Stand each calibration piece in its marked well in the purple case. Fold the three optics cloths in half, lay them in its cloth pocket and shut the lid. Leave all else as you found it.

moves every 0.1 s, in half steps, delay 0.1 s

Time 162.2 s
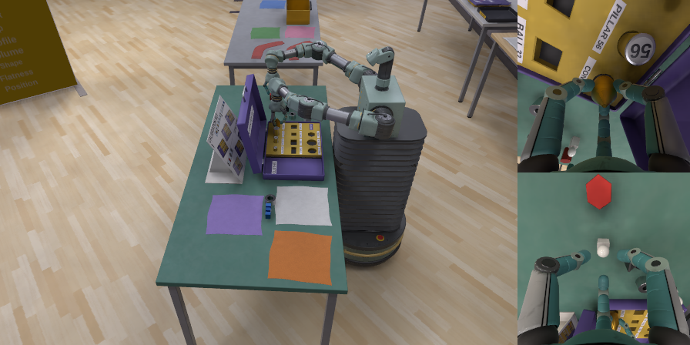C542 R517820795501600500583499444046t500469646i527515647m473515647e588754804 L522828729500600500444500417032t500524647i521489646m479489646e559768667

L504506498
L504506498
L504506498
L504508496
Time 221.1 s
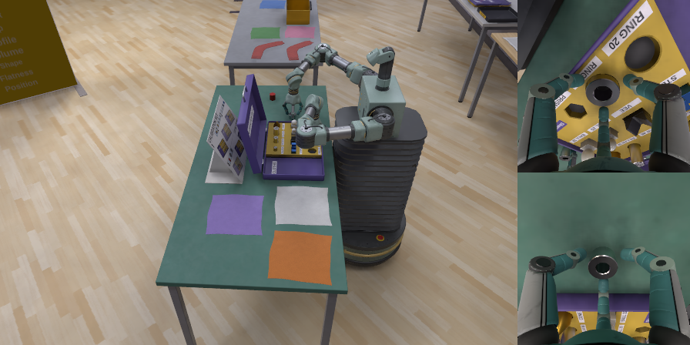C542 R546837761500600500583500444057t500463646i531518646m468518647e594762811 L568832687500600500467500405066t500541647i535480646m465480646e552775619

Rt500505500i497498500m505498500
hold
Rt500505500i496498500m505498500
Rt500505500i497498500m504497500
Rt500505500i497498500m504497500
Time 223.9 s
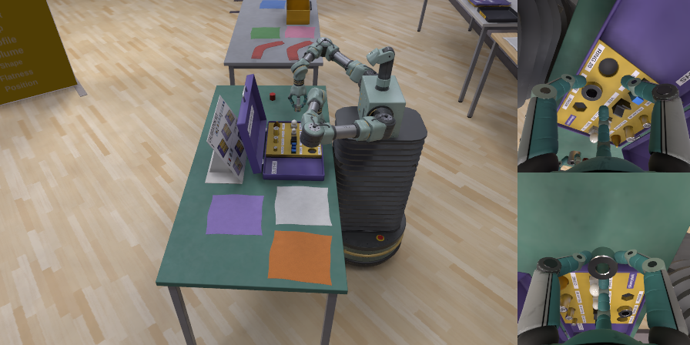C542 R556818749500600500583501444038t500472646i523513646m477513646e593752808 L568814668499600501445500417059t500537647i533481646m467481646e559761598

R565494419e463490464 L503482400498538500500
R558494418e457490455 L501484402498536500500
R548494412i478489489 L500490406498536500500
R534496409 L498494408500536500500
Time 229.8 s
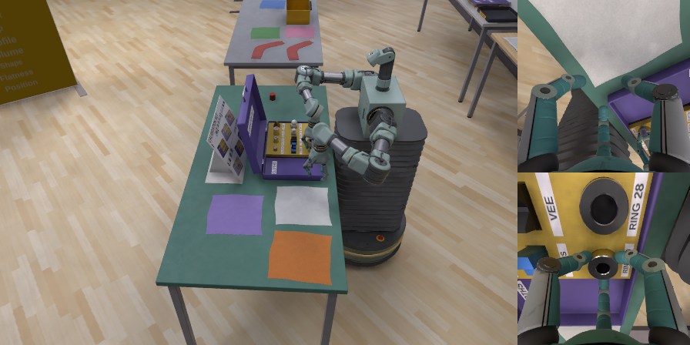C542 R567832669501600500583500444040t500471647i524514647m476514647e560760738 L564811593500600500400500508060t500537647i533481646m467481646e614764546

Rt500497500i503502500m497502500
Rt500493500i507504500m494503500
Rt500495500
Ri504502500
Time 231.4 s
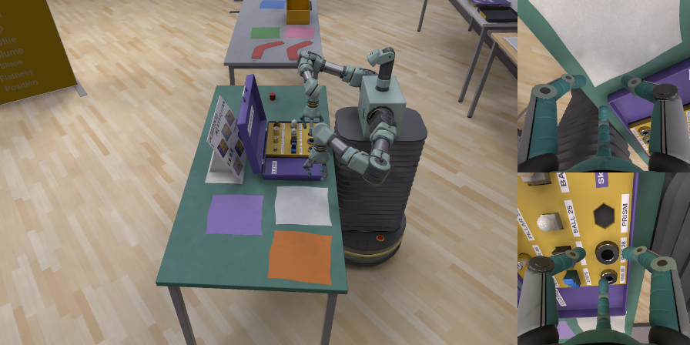C542 R567816698500600499576500435062t500461647i534520647m466519647e567750771 L564811593500600500400500508060t500537647i533481646m467481646e614764546

R502494620502514500500
R502492620500514500500
R500492620500514500500
R492494619500514500500
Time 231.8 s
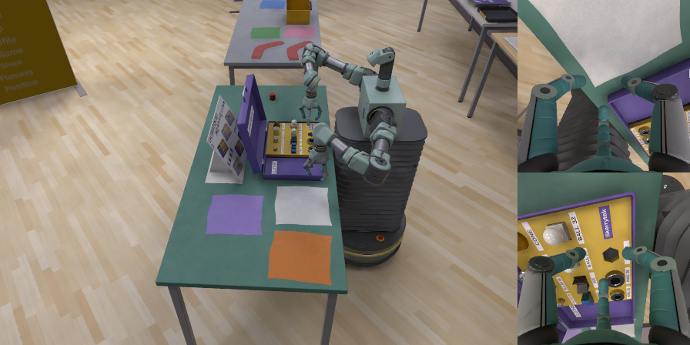C542 R567815720500600500570500428062t500461647i534520647m466519647e579750792 L564811593500600500400500507060t500537647i533481646m467481646e614764545

R480496616502514500500
R466498611502512500500
R453500607502510500500
R447500606500510500500
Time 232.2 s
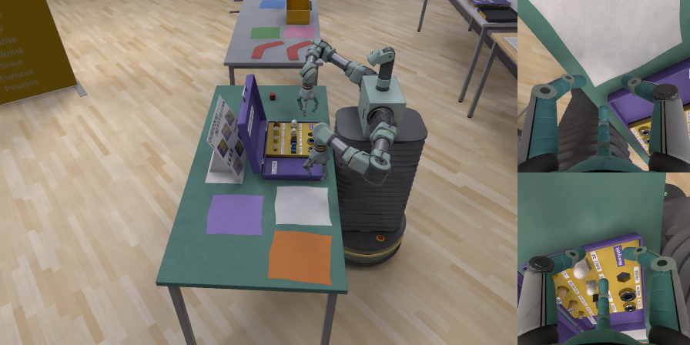C542 R562815741500600500564500423062t500461647i534520647m466519647e591752807 L564811593500600500400500507060t500537647i533481646m467481646e614764545

R443502604500510500500
R443500604502510502500
R443502604502510502500
R443500604502510502500e521500515
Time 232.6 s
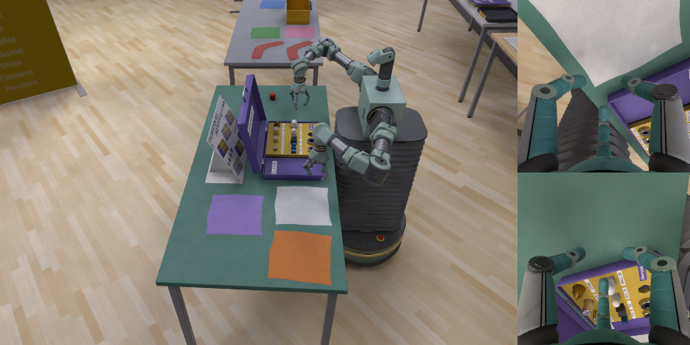C542 R551815760500600500559500419062t500461647i534520647m466519647e599754813 L564811593500600500400500507060t500537647i533481646m467481646e614764545

R441500604500508500500e515496509
R441500604500508500500e506498504
R443500604502510502500
R443502602502510502500
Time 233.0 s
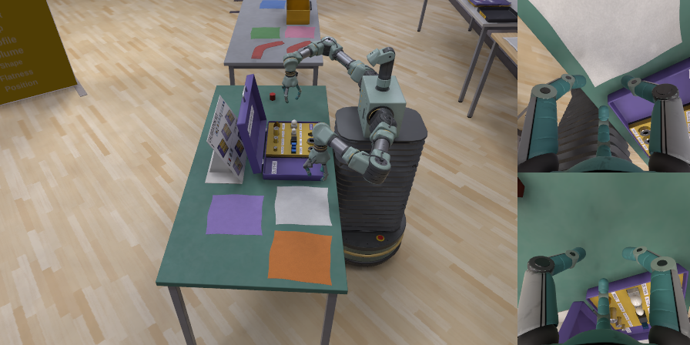C542 R540816780501600499554499416062t500461647i534520647m466519647e601754815 L564811593500600500400500508060t500537647i533481646m467481646e614764545

R443502602502510502500
R443502602500510502500
R443502602502510502500
R443506600502510500500
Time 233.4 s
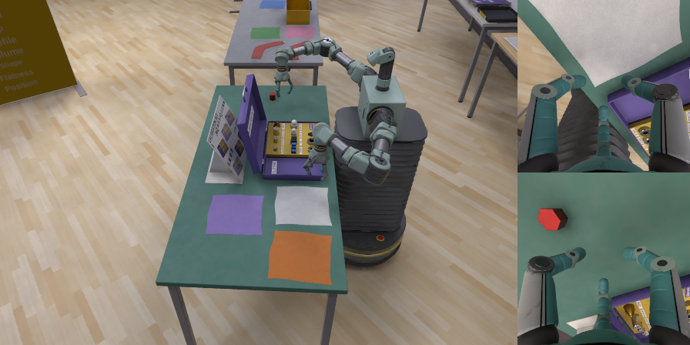C542 R529817799500600499548499412062t500461647i534520647m466519647e597755813 L564811594500600500400500508060t500537647i533481646m467481646e614764545

R446510594502508500500
R457526575502506502500
R468540552
R478542532
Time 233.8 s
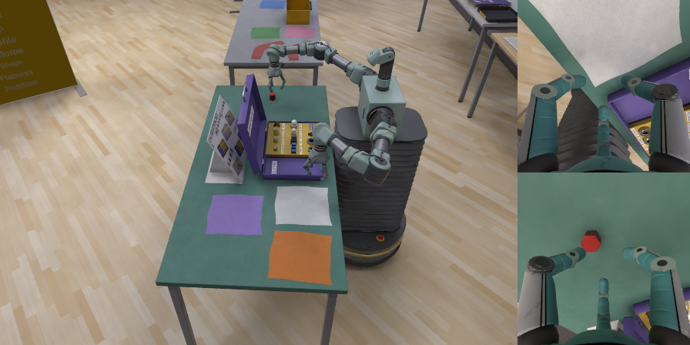C542 R519820816501600500544500410062t500461647i534520647m466519647e589759806 L564811594500600500400500508060t500537647i533481646m467481646e614764545

R487534519
R495518508
hold
hold
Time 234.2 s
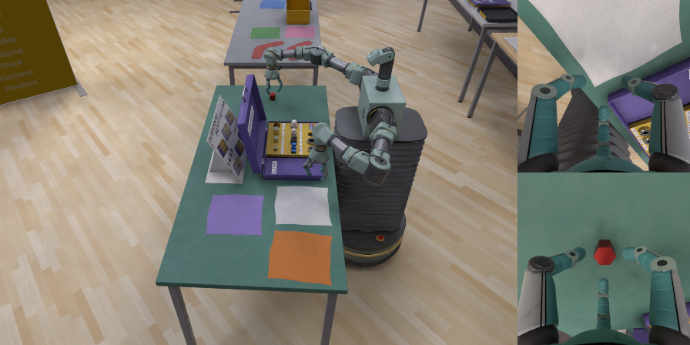C542 R517826819500600500544500410062t500461647i534520647m466519647e586763805 L564811594500600500400500508060t500537647i533481646m467481646e614764545

R502498500500500500500
R502498500
hold
R504498498t500504500i496497500m504498500
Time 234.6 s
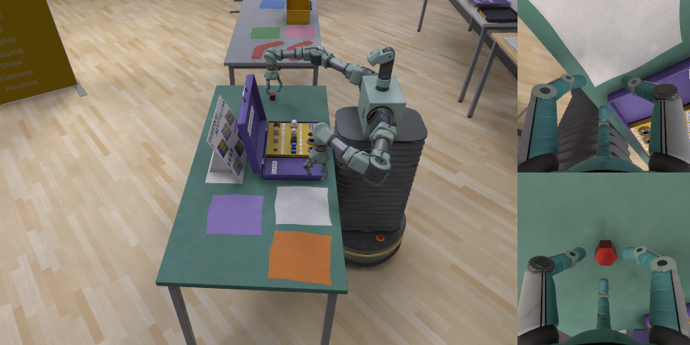C542 R516826819500600500544500410062t500461647i534520647m466519647e586763804 L564811594500600500400500507060t500537647i533481646m467481646e614764545

R504502498t500503499i496497499m504498499
R506506498500498500500t500509498i488493497m512494497
R506514498t500502500i497498500m502499500
R508520497498498500500t500507499i491495498m509495498
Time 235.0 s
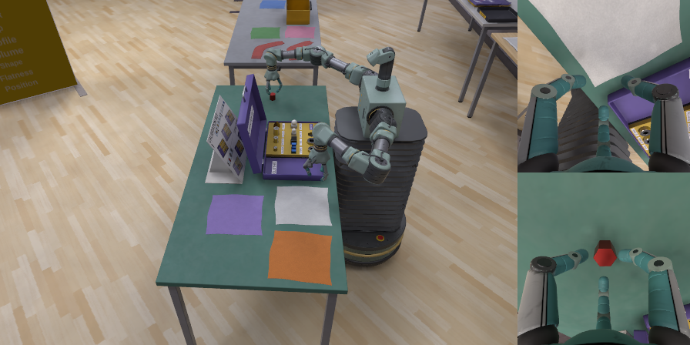C542 R517828819500600500545500410045t500468645i526515645m474515645e586763805 L564811593500600500400500508060t500537647i533481646m467481646e614764545

R506524500498498500500t500498501i504502501m497502501
R506524500
R504520500
R504516498m497501501
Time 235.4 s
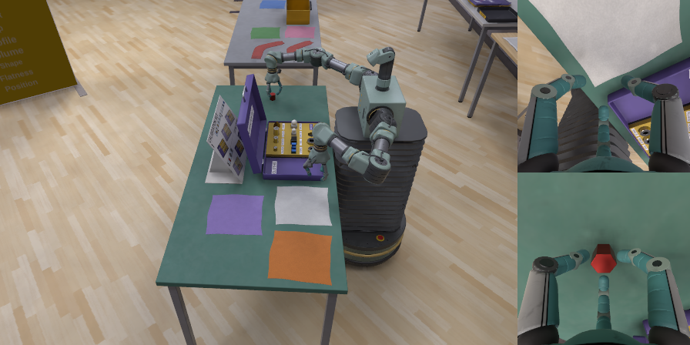C542 R517833819500600499545499411050t500467646i528516646m472516646e586766805 L564811594500600500400500508060t500537647i533481646m467481646e614764545

R502510498
R502506498
R502502500
hold
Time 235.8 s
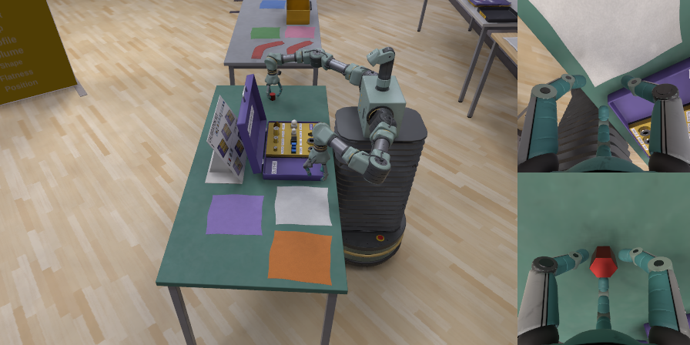C542 R517835819500600499545499411051t500467646i529517646m470517647e586767805 L564811594500600500400500508060t500537647i533481646m467481646e614764545

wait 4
R504498498
hold
hold
R504496498
hold
hold
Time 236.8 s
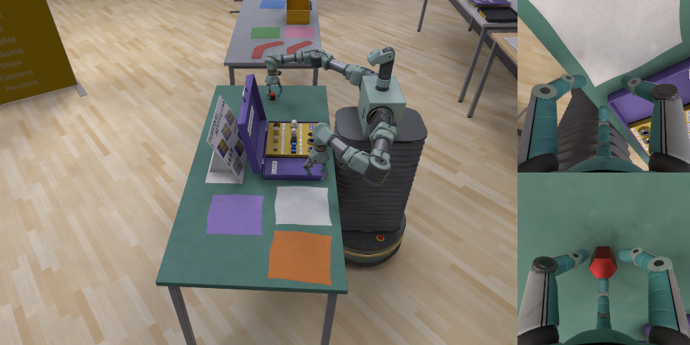C542 R518835818500600499545499411051t500467646i529517646m470517647e587767806 L564811594500600500400500508060t500537647i533481646m467481646e614764545

Rt500503500i497498500m504498500
Rt500504500i496498500
Rt500504500m505498500
Rt500504500i496498500m504498500
Rt500504500i496498500m504498500
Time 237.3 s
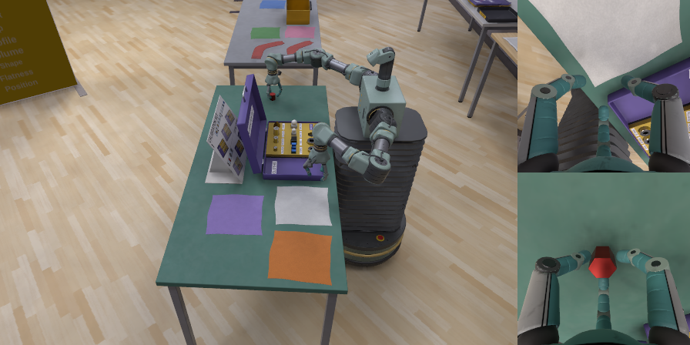C542 R518835818500600499545499411042t500471646i525514646m475514647e587767806 L564811594500600500400500508060t500537647i533481646m467481646e614764545

Rt500504500m504497500
Rt500504500i496498500m504497500
Rt500499500m504497500
Ri496498500m501500500
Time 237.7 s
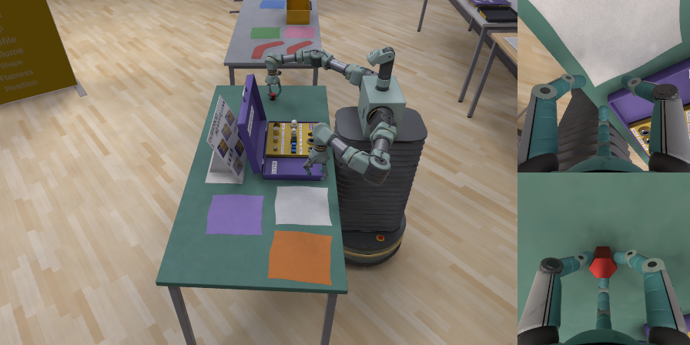C542 R517835818500600499545499411035t500473647i521512646m479512647e587767806 L564811594500600500400500508060t500537647i533481646m467481646e614764545

Rt500503499i498499499m504498498
Rt500510497i491495496m511494495
Rt500513496i487493494m515492493
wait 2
R506478498t500510496
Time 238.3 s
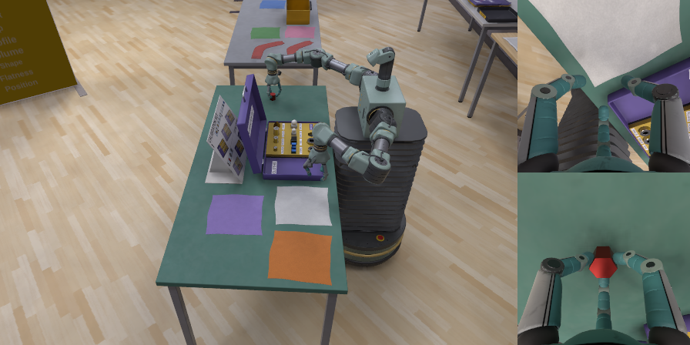C542 R517835818500600499545499411031t500475646i520512646m481512646e587767806 L564811594500600500400500508060t500537647i533481646m467481646e614764545

R508458495
R515436485
R524430472
R539442455t500512496i485492493m515490493
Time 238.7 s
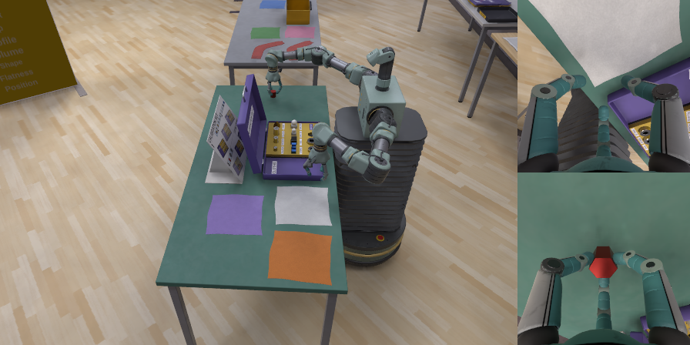C542 R519826816500600499545500411031t500475646i520512646m481512646e590761808 L564811594500600500400500508060t500537647i533481646m467481646e614764545

R552462438t500513494i483491491m517489491
R561478428t500515494i481490490m519489490
R565484421500502500500
R567488419i482490491
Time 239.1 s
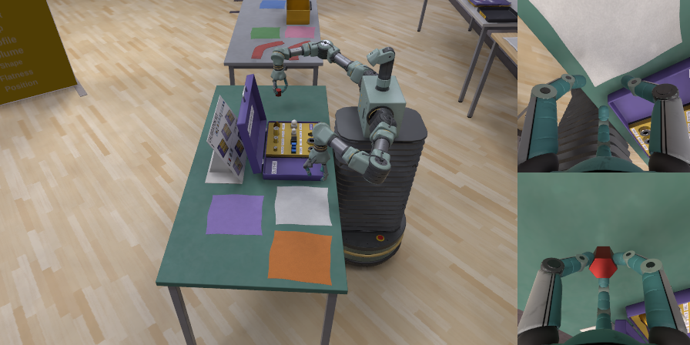C542 R529821804500600500545500411031t500476646i520512646m481512646e599757815 L564811594500600500400500507060t500537647i533481646m467481646e614764545

R566488417
R567488419
R567486419
R567486421
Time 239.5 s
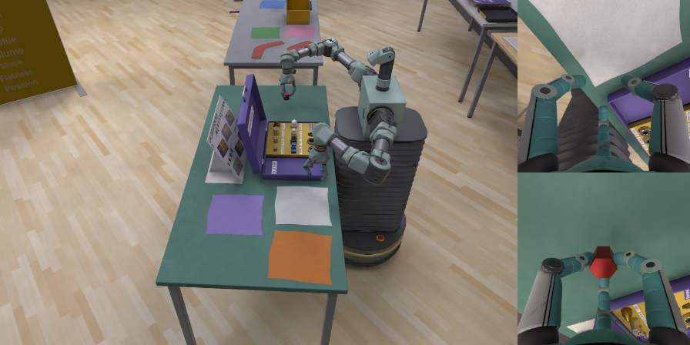C542 R542819788500600500544501410031t500476646i520512646m481512646e606757818 L564811594500600500400500508060t500537647i533481646m467481646e614764545

R565488419
R565488421
R567488419e498488496
R567486419500502500500
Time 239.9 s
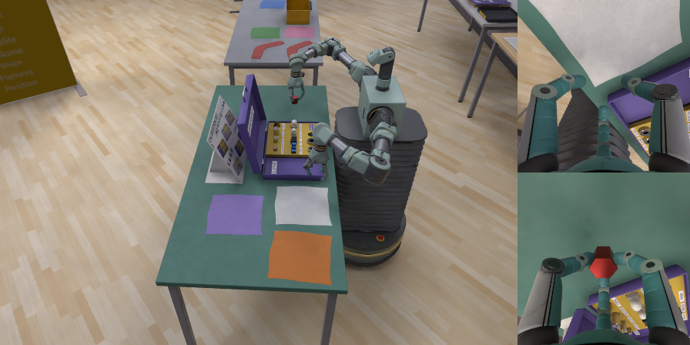C542 R553817773500600500544500410031t500476646i520512646m481512646e607756819 L564811594500600500400500508060t500537647i533481646m467481646e614764545

R567488419
R563488419
R559490420
R548492414
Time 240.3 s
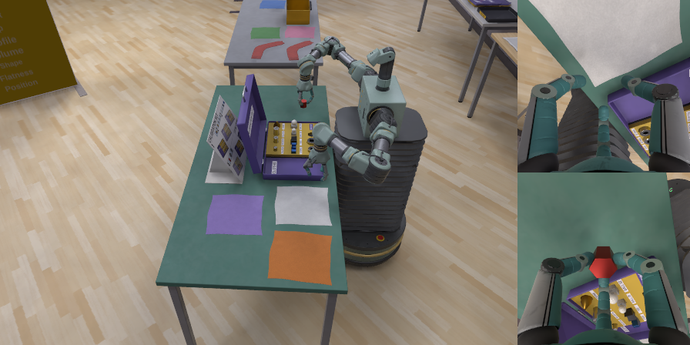C542 R565815758499600501544501410031t500476646i520512646m481512646e604754817 L564811593500600500400500508060t500537647i533481646m467481646e614764545

R536496409
R521498404
R511500401
R505502397
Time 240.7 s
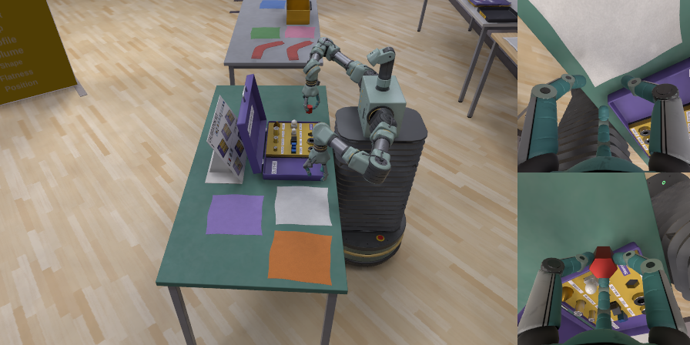C542 R569815741499600501544501410031t500476646i520512646m481512646e591752807 L564811593500600500400500508060t500537647i533481646m467481646e614764545

R503504398e420496415
R503504398e426494411
R503502400
R503502400
